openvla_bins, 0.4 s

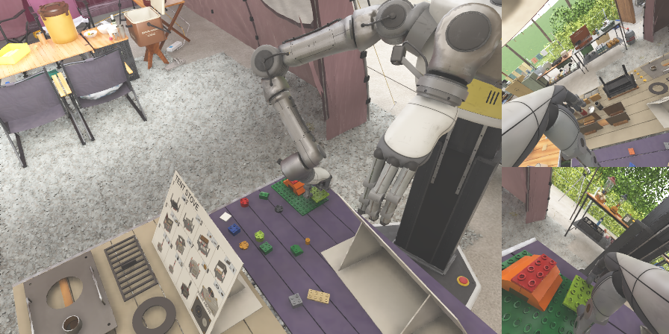R 245 93 1386, 11 73 67, 84 -43 34, 28, tips 15 20 122, 17 81 124, 7 48 70, -11 45 62. L 218 31 589, 8 74 67, 68 -53 51, 104, tips 9 10 133, 25 -112 135, 7 -113 135, -11 -113 131. Base. Camera 1057, -7 -74 -67

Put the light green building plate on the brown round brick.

127 127 130 128 128 128 31 128 128 128 128 128 128 128 128 128 128 128 128 128 128 128 128 128 128 255 128 128 128 128 128 128 128 128 128 128 128 128 128 128 128
